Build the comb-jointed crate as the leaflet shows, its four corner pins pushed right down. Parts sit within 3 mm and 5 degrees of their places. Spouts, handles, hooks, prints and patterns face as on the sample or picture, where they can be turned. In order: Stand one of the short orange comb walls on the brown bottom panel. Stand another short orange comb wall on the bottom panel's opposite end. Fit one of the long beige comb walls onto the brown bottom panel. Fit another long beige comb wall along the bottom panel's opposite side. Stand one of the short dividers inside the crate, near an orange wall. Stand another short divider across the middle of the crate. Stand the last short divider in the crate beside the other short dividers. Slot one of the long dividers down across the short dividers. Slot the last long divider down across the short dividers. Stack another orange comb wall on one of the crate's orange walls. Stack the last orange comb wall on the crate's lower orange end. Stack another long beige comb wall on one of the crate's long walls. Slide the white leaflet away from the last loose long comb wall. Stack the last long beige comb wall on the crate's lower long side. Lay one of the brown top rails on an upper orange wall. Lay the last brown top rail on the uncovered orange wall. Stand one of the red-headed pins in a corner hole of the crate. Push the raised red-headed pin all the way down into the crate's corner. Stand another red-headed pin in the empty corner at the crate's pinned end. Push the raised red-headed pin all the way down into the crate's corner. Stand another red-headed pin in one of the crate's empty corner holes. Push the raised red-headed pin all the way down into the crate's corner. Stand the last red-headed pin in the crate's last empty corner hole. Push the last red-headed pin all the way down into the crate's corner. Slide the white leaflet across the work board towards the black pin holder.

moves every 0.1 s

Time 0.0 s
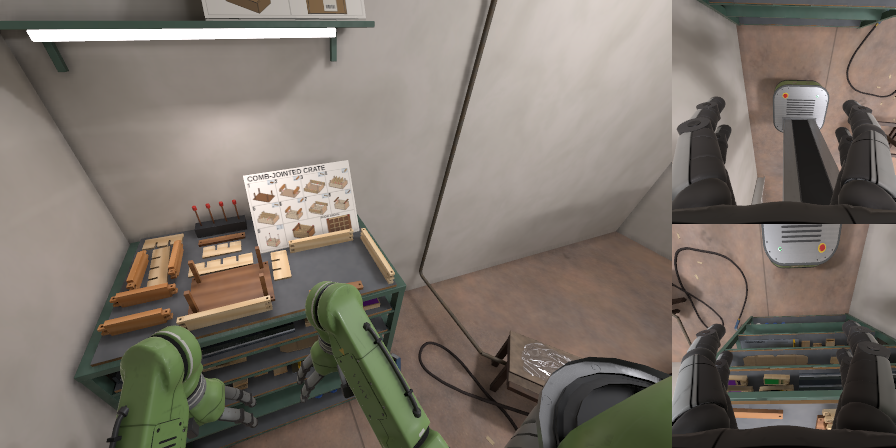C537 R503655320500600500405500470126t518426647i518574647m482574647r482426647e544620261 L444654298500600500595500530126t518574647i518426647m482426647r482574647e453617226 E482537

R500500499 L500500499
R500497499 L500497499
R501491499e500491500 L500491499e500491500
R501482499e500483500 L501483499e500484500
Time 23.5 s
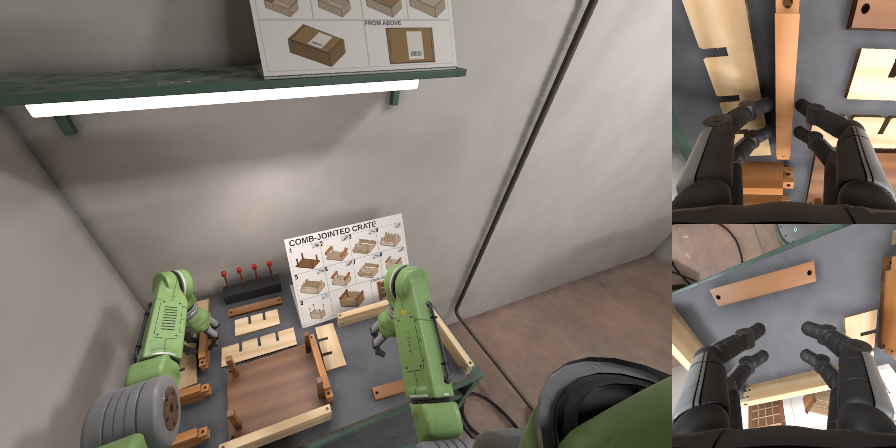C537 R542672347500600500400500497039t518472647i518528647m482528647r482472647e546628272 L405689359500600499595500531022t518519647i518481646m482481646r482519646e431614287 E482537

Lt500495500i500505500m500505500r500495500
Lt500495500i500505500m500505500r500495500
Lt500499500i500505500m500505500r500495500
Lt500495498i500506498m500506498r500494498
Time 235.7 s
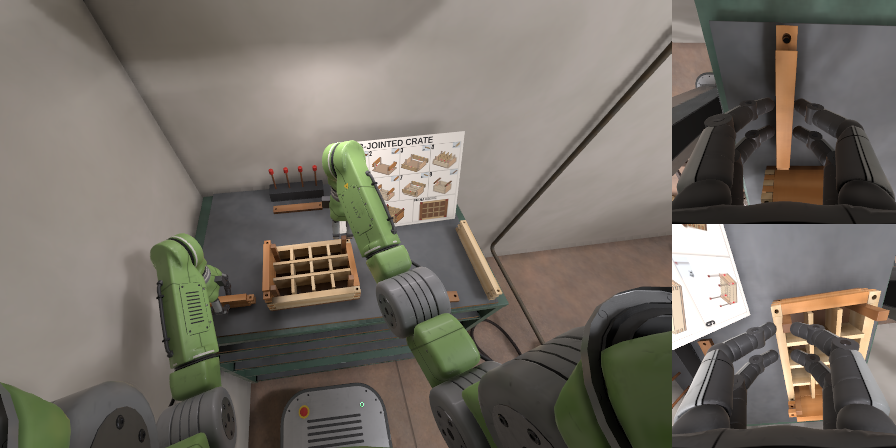C554 R509658364500600500502500400014t519485646i518515646m482516647r482485646e536610293 L423682320500600500489500599022t518519647i518481647m482481647r482519646e450630249 E494554

Lt500495500i500505500m500505500r500495500
Lt500495500i500505500m500505500r500495500
Lt500499500i500502500m500501500r500499500
Lt500491496i500514494m500513494r500487495
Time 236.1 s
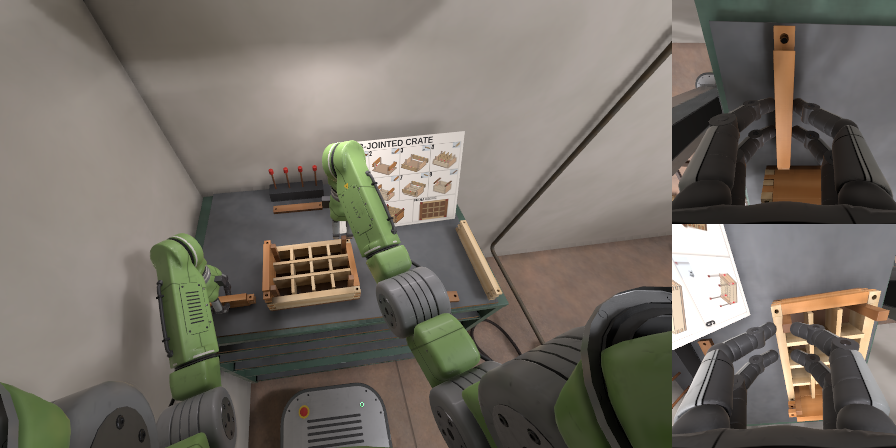C554 R509658364500600500502500400014t519485646i518515646m482516647r482485646e536610293 L423682321500600500489500599015t518515647i518484647m482485647r482516647e450630249 E494554

Lt500483491i500525487m500525487r500476488
Lt500477488i500532482m500532482r500468482
Lm500530484r500469483
Lt500479489r500470484
hold
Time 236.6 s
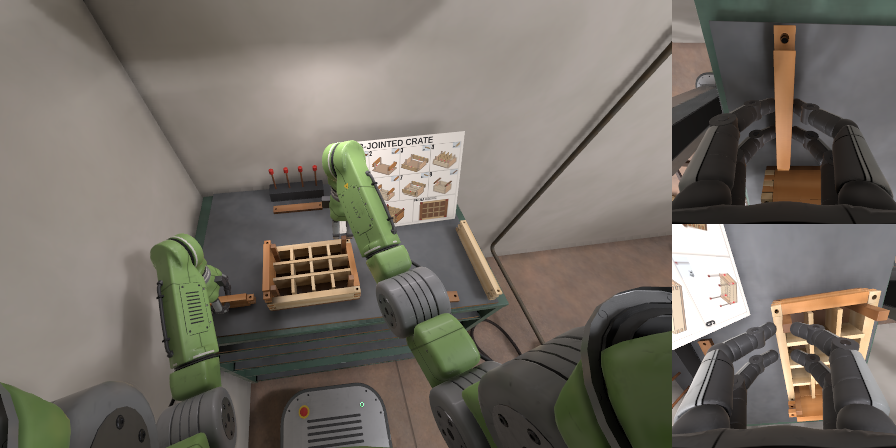C554 R509658364500600500502500400014t519485646i518515646m482516647r482485646e536610293 L423682320500600500489500599012t518513646i518486646m482486646r482514646e450630249 E494554

hold
R507499498 L501493499
R515499497500502500500 L502484500
R527499495500504500500 L506472502500502500500
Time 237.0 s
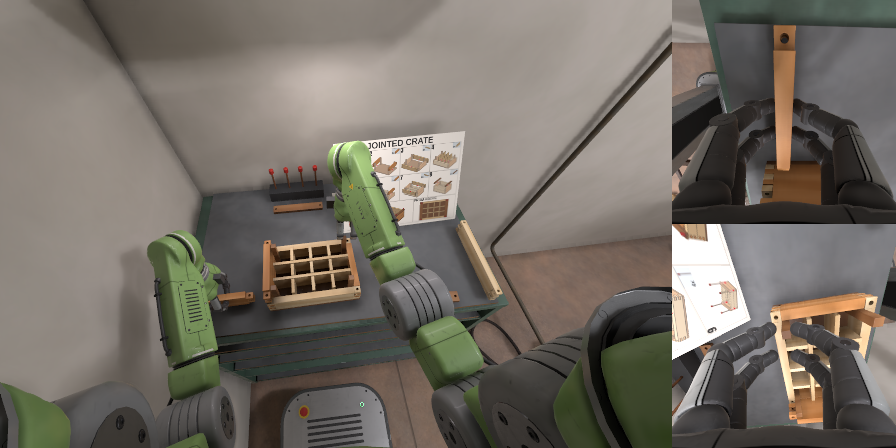C554 R511658363500600500500500400014t519485646i518515646m482516647r482485646e537610292 L424679321500600500489500599012t518513646i518486646m482486646r482514646e451629249 E494554

R538500494500505500500 L510462503500504500500
R548500493500506500500 L514453506500506500500
R554499492500506500500 L519449509500507500500
R556499491500506500500 L527453514500511500500
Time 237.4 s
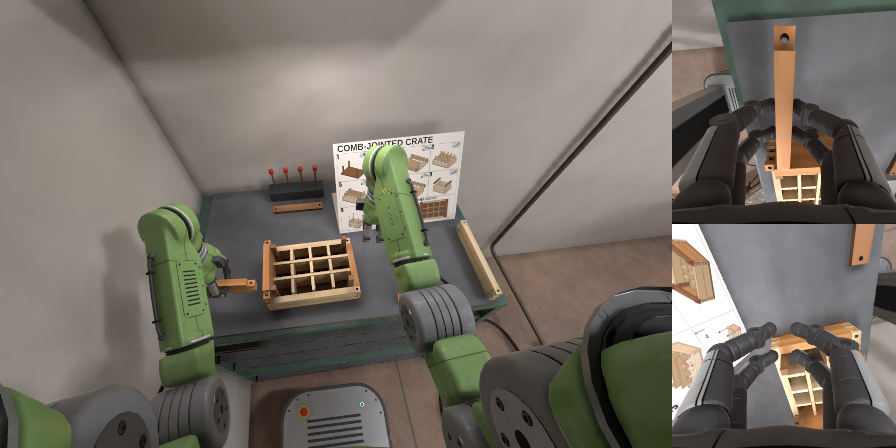C554 R533657360499600501491500400014t519485646i518515646m482516647r482485646e545612286 L430659324500600500499500600012t518513646i518486646m482486646r482514646e450621252 E494554

R556500491500507500500 L534461518499515500500
R556501491499507499500 L539475520499517500500
R554500492499507499500 L543487522500518500500
R549499493500506499500 L544495521500519499500
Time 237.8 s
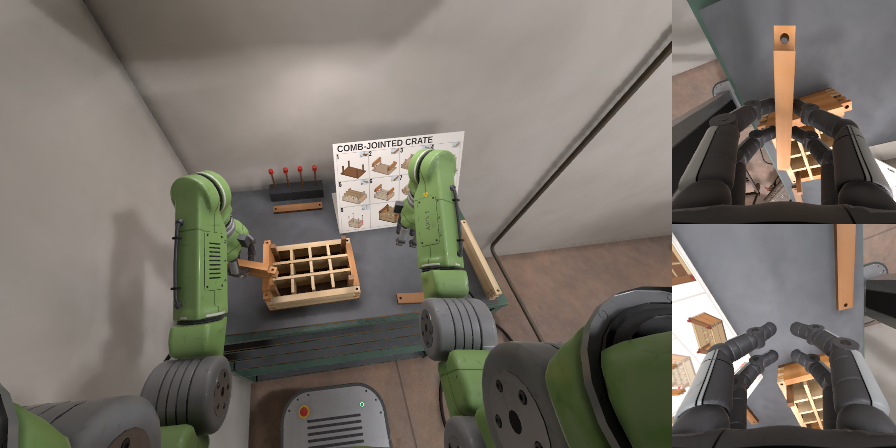C554 R556658357499600500481500402014t519485646i518515646m482516647r482485646e552612282 L447649333499600499524501597012t518513646i518486646m482486646r482514646e451612260 E494554

R543500493500505499500 L544498520500520499500
R531500494500504499500 L543500518501520499500
R519499496500503500500 L543500516501519499500
R509499498 L542500514501519499500
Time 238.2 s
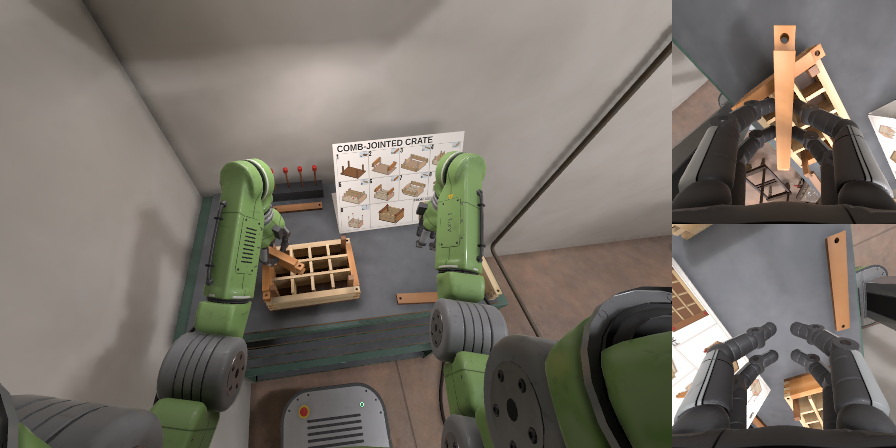C554 R568658355499600500476500403014t519485646i518515646m482516647r482485646e556612280 L466649341499600499551501586012t518513646i518486646m482486646r482514646e456611267 E494554

L542499513501520499500
L541499511501520500500
L541500509500519500500
L541500507500519499500
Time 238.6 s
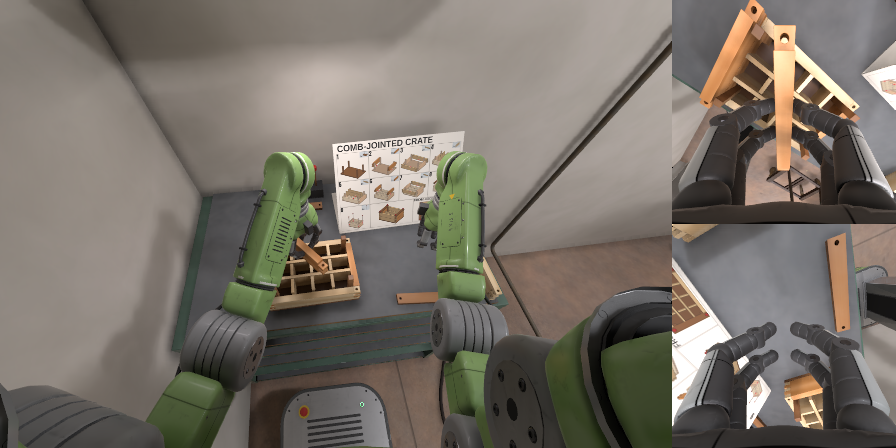C554 R568658355499600500476500403014t519485646i518515646m482516647r482485646e556612280 L484650346499600499573502568012t518513646i518486646m482486646r482514646e462609274 E494554

R500499498 L540499506501519499500
L540499504501519499500
L539499502501520499500
R499499499 L539499500500520499500
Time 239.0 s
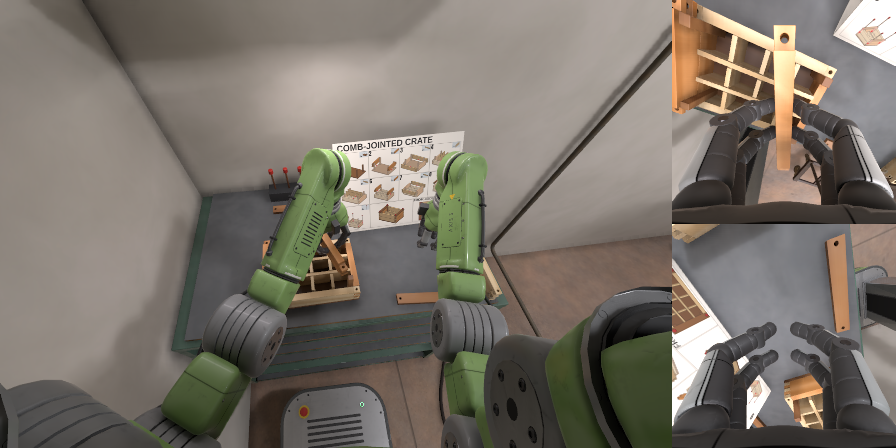C554 R568658355500600500476500403014t519485646i518515646m482516647r482485646e556612280 L501650347499600500590501544012t518513646i518486646m482486646r482514646e469607279 E494554

L538500499500519499500
L539503499501519499500
L537508498501518499500
L527520497500514499500
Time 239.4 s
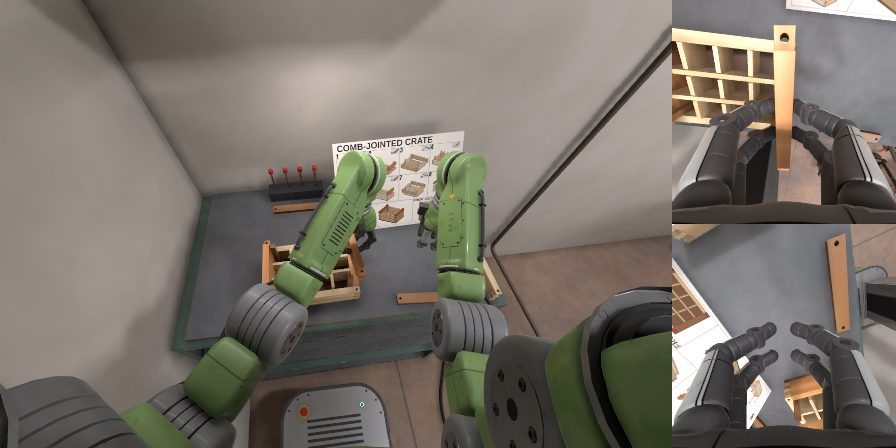C554 R568658355499600500476500403014t519485646i518515646m482516647r482485646e556612280 L517652347499600500598501518012t518513646i518486646m482486646r482514646e477606282 E494554

L515530498500508499500
L505529498501503499500e501511499
L500520499501501499500e499506498
L498510499e499504499
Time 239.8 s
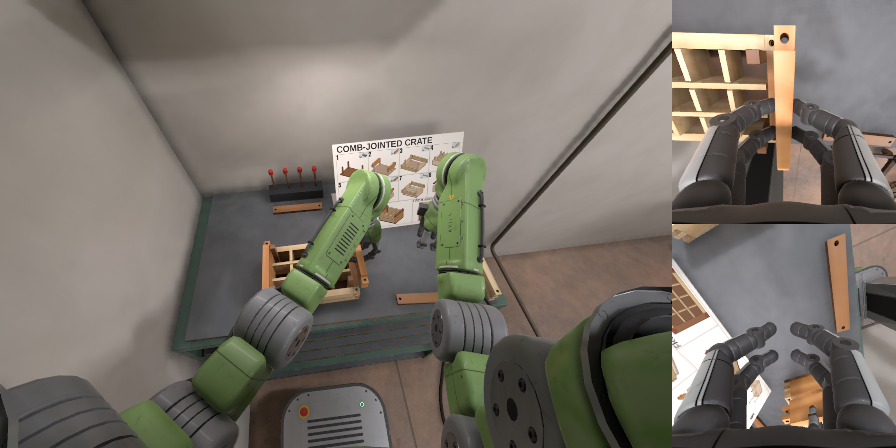C554 R568658355499600500476500403014t519485646i518515646m482516647r482485646e556612280 L520664347499600500599501513012t518513646i518486646m482486646r482514646e479610282 E494554

L498503499
hold
hold
hold
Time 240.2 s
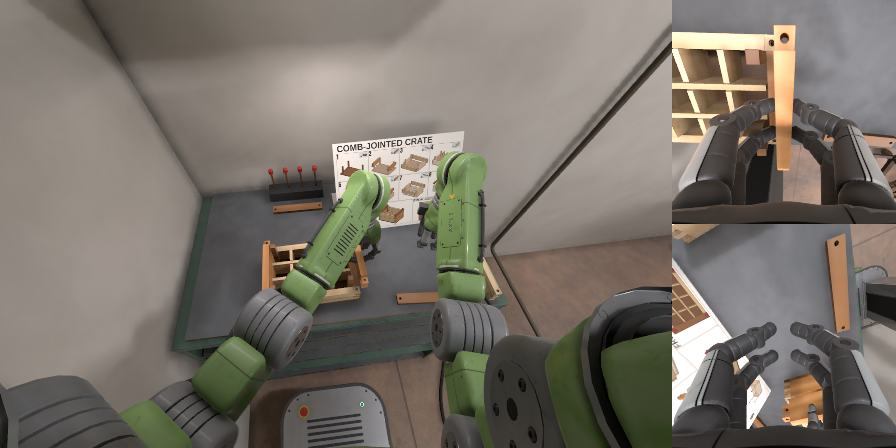C554 R568658355499600500476500403014t519485646i518515646m482516647r482485646e556612280 L520664347500600500599500513012t518513646i518486646m482486646r482514646e479610282 E494554

hold
R498499498 L497499499
hold
R498499499
hold
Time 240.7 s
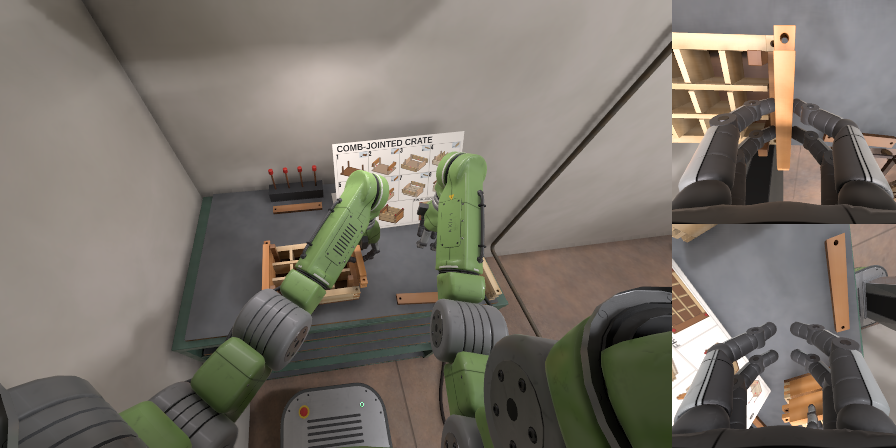C554 R568658355499600500476500403014t519485646i518515646m482516647r482485646e556612280 L519664347500600500599500513012t518513646i518486646m482486646r482514646e478610282 E494554

R499499499 L499499499
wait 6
L496500498
L494502497501501501500
L492505497
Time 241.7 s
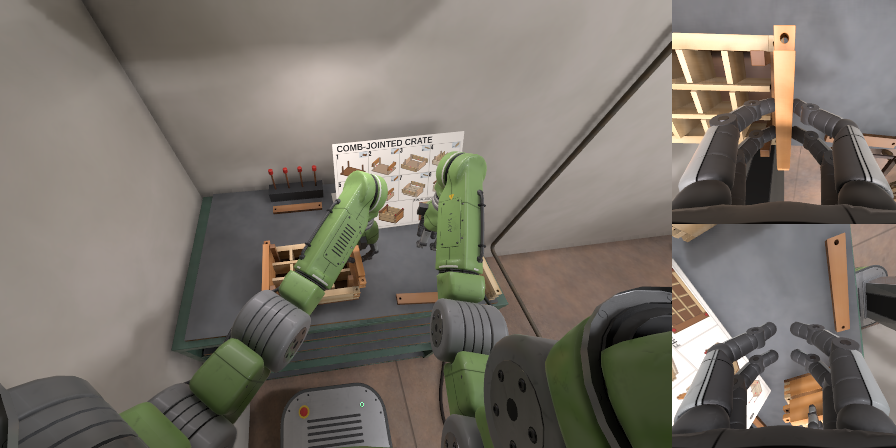C554 R567658355499600500476500403014t519485646i518515646m482516647r482485646e555612280 L518664347499600501599501513012t518513646i518486646m482486646r482514646e478611281 E494554

L492506497
L494505498
L496504498
L498503499
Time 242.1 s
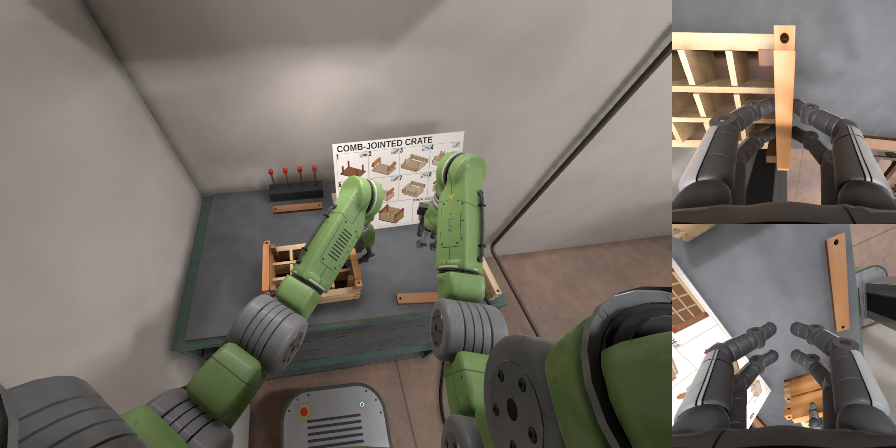C554 R568658355499600500476500403014t519485646i518515646m482516647r482485646e556612280 L516667346499600501599501512012t518513646i518486646m482486646r482514646e476612280 E494554

L499503499
hold
hold
hold
Lt500489495i500517493m500516493r500484493
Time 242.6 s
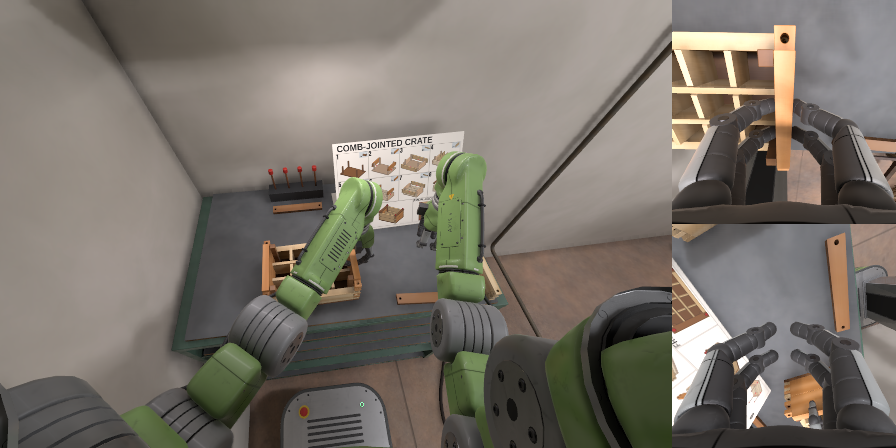C554 R567658355499600500476500403014t519485646i518515646m482516647r482485646e556612280 L516668346499600501599501512012t518513646i518486646m482486646r482514646e476613280 E494554

Lt500499500i500501500m500501500r500499500
Lt500501500i500499500m500499500r500501500
Lt500501500i500499500m500499500r500501500
Lt500502500i500499500m500499500r500501500
Lt500502500i500498500m500498500r500502500
Lt500503499i500497499m500497499r500503499
hold
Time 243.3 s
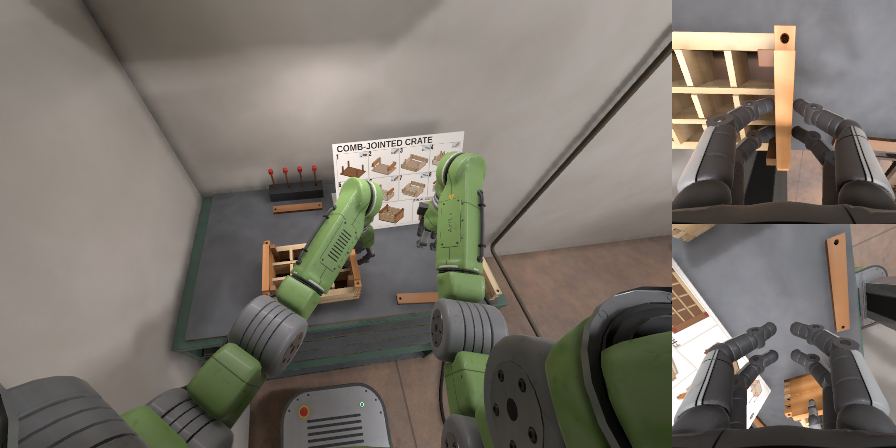C554 R568658355499600500476500403014t519485646i518515646m482516647r482485646e556612280 L516667346499600501599501512020t518518646i518482646m482482646r482518646e476613280 E494554

Lt500502500i500498500m500498500r500502500
hold
Lt500501501m500499501r500501501
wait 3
R502500499500502500500t499494500i500507500m500506500r500493500 L499495499
R505501499500505500500t499492500i500508500m500507500r500492500 L499489499
